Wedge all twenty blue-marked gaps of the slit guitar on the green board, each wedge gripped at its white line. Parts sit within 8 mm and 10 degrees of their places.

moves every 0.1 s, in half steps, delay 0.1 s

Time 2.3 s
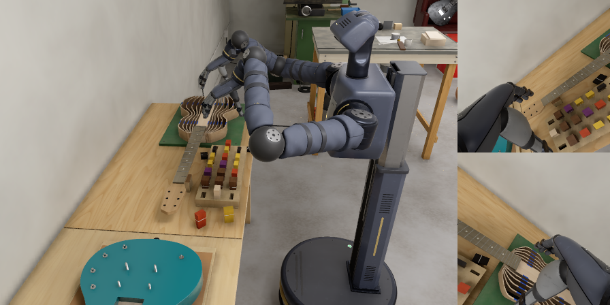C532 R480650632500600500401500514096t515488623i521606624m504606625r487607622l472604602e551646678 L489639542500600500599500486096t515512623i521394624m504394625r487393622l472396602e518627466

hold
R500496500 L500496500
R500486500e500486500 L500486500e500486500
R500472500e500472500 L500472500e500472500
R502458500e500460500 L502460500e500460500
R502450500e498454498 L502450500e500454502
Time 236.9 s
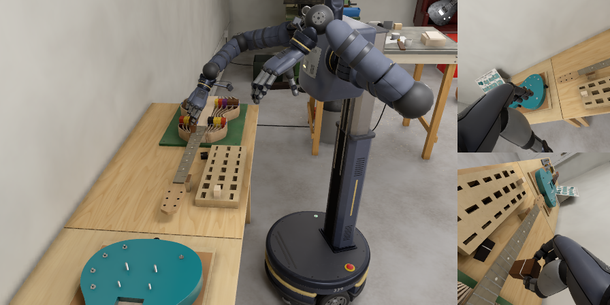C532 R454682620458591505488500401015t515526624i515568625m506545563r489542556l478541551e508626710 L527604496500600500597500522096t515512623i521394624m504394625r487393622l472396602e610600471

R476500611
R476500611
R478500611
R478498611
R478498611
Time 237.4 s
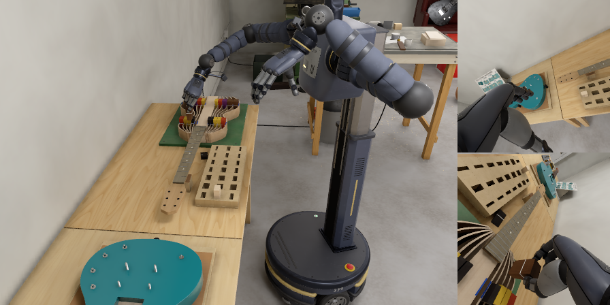C532 R448681647458591505487500401015t515526624i515568625m506545563r489542556l478541551e521619725 L527604496500600500597500522096t515512623i521394624m504394625r487393622l472396602e610600471

R476498611
R476500611e531484523
R478500611
R478498611
R478498611
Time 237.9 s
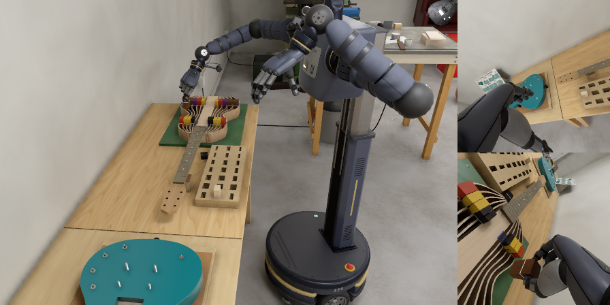C532 R441681680458591505487500401015t515526624i515568625m506545563r489542556l478541551e530616733 L527604496500600500597500522096t515512623i521394624m504394625r487393622l472396602e610600471

R476498611
R478500611
R480504607
R482514589t500517496r500501500
R485522566
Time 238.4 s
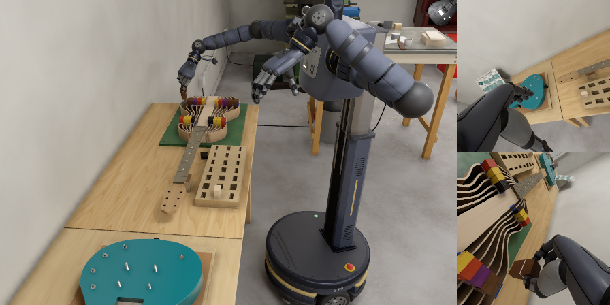C532 R436681706458591505488500401015t515526624i515568625m506545563r489542556l478541551e532617733 L527604496500600500597500522096t515512623i521394624m504394625r487393622l472396602e610600471

R492518535
hold
hold
hold
hold
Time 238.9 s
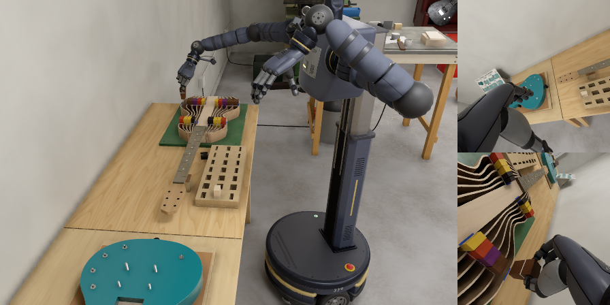C532 R434684715458591505488500401015t514527625i515568625m506545563r490543556l478541551e529619731 L527604496500600500597500522096t515512623i521394624m504394625r487393622l472396602e610600471

hold
R502522500t502521494i503480494e498500498
R504542500500502500500t502522493i503479493
R502552500
R502552502i504478493
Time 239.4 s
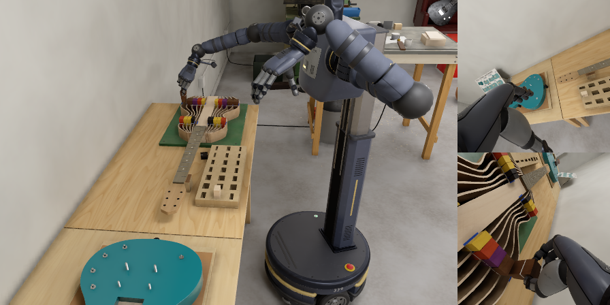C532 R434688715458591506487500401015t514527625i515568625m506545563r490543556l478541551e529620731 L527604496500600500597500522096t515512623i521394624m504394625r487393622l472396602e610601471

R502544502
R501534506
R501532506
R503530506
R502518504
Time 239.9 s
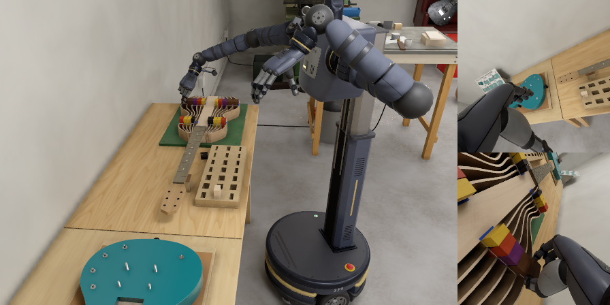C532 R434701716458591506487500401014t514527624i516568625m506545563r490543556l478541551e526626728 L527604496500600500597500522096t515512623i521394624m504394625r487393622l472396602e610601471

R500506502
hold
hold
R500498500
R500492498
hold
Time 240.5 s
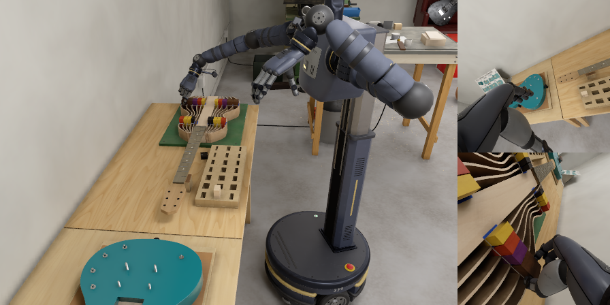C532 R434702716458591506486500401014t514527624i515568625m506545563r490543556l478541551e526627727 L527604496500600500597500522096t515512623i521394624m504394625r487393622l472396602e610601471

hold
hold
R502498500t502517495i502483495
R500494500t500506499i500494499
R500468500t500499500i500501500
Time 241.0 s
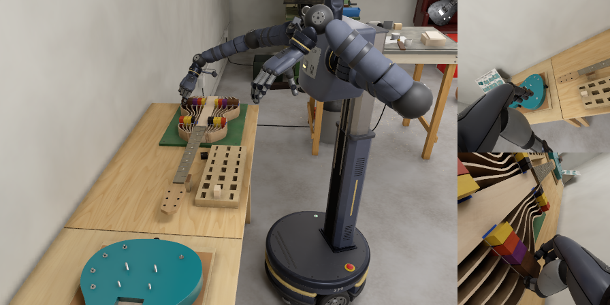C532 R434702716458591506486500401015t515527624i516568625m506545563r490543556l478541551e526627727 L527604496500600500597500522096t515512623i521394624m504394625r487393622l472396602e610601471

R502436498t500498500i500502500
R510420483500504498500t500497500i501503500
R520426462498510496500t500491500i500508500m500499503r500499502l500499501e534452532
R529452438496520496500i500506500m500498507r500497504l500499503e538456532
R535480422493530495500i499504500m500498507r500498507e541464528
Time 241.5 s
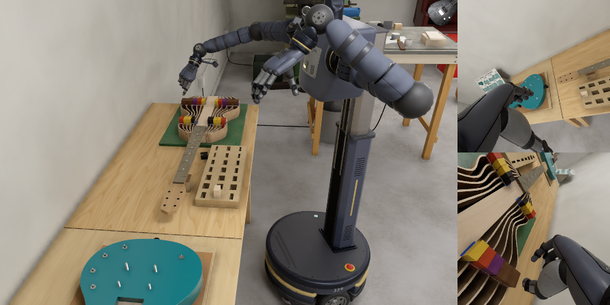C532 R436687713459591507483500401021t515523625i516572626m506545563r490543557l478541551e531619733 L527604496500600500597500522096t515512623i521394624m504394625r487393622l472396602e610600471

R539496413491534493500m500499507l501499505
R537498415489534493500m500500505
R535500420489532493500r500500502l500500503
R534500424491532495500r500500502l500500502
R532500426491530495500t500492500i500508500
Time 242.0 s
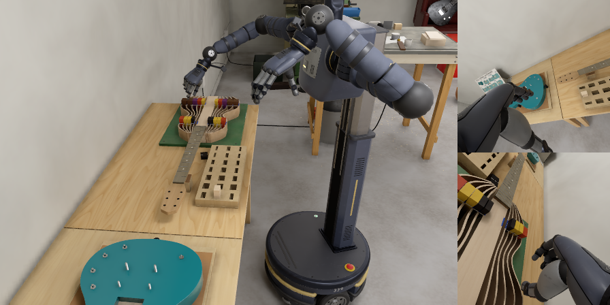C532 R447685690468594511453495412027t515517625i515576626m506543573r490541564l478540557e539612737 L527604496500600500597500522096t515512623i521394624m504394625r487393622l472396602e610600471

R532498428491530495500m500500501r500500502l501500501
R534500426491530493500l501500501
R535500422491534493500
R535500418491536493500
R535498416491536495500l500499501
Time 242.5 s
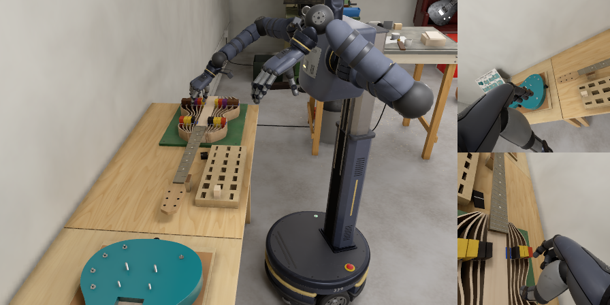C532 R457684669477596512430492430039t515509625i515584626m506543574r490541566l479540559e537614737 L527604496500600500597500522096t515512623i521394624m504394625r487393622l472396602e610600471

R535498416491536495500
R537498415489538493500
R537500415489536493500
R537500415491536493500
R539500415493536493500
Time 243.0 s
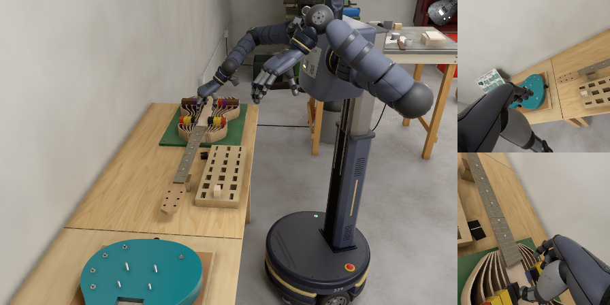C532 R467684647486599510410492457039t515509625i515584626m506543574r490540566l478539560e527624729 L527604496500600500597500522096t515512623i521394624m504394625r487393622l472396602e610600471

R539498415491536493500
R537500415491536493500
R539500415493534493500
R539502417493534493500e453546401
R537504417493536495500e458540396
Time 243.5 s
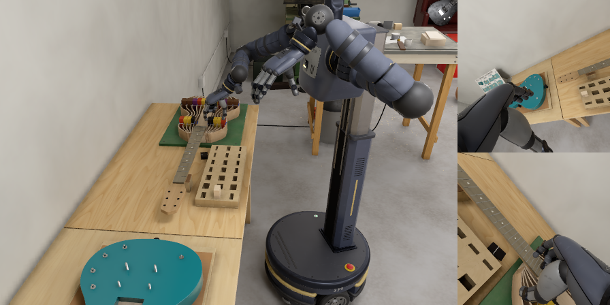C532 R478684624495600505401496489039t515509625i515584626m506543574r490540566l478539560e513640708 L527604496500600500597500522096t515512623i521394624m504394625r487393622l472396602e610600471

R535510422493534495500e473542398
R531522436493524495500
R521530457496514496500
R510520481
R504506496500502500500
